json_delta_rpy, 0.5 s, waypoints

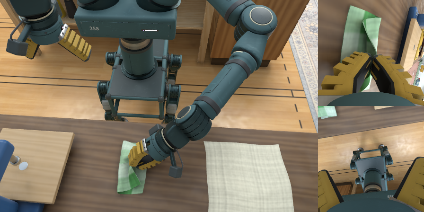R 533 -65 277, 0 0 -100, 0 -100 0, 87. L 684 109 38, 33 -72 -60, 3 -63 77, 0. Camera 909 203 671, -54 -7 -84, -8 100 -3

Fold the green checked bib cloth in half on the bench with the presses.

{"right": {"position": {"x": -0.2, "y": 0.0, "z": 0.2}}, "left": {"position": {"x": -23.5, "y": 10.0, "z": 45.4}, "rotation": {"roll": 12.6, "pitch": 2.8, "yaw": -1.1}, "grip": 0.88}}
